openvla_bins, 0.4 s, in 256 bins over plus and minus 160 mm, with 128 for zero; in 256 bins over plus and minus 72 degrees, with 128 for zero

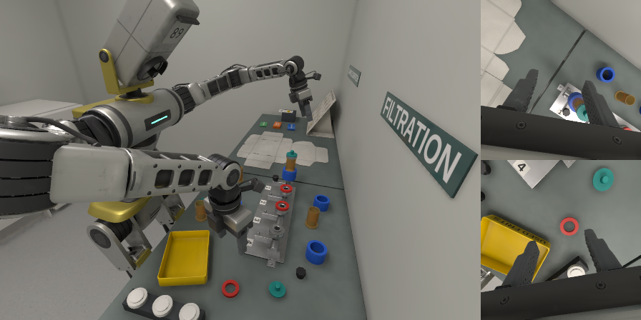R -21 198 554, 8 84 54, 70 34 -62, 62. L 277 -185 944, 37 81 46, 9 46 -88, 60. Base. Camera 594, 1 -89 -46

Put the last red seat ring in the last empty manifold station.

125 180 142 129 176 150 145 150 103 161 129 120 120 140 128 128 128
